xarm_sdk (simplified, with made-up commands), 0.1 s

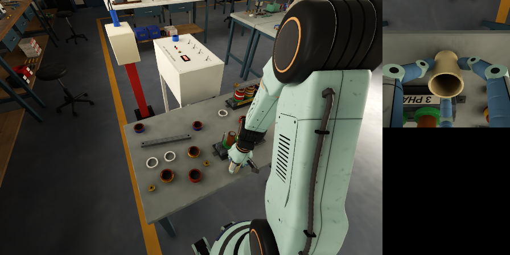R 270 -149 40, -1 0 -100, 50 87 0, 38, tips 0 -27 146, 24 13 146, -23 13 146. Base. Camera 43 178 709, 59 -27 -76, -42 -91 0
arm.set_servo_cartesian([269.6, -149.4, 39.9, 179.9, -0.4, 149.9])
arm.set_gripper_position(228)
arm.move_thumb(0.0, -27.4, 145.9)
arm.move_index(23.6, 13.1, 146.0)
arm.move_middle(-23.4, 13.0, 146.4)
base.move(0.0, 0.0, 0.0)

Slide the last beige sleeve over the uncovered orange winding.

arm.set_servo_cartesian([269.6, -149.3, 43.9, 179.9, -0.4, 149.9])
arm.set_gripper_position(138)
arm.move_thumb(0.0, -16.2, 141.3)
arm.move_index(8.3, 4.9, 138.6)
arm.move_middle(-7.7, 4.3, 138.8)
base.move(0.1, 0.0, 0.0)
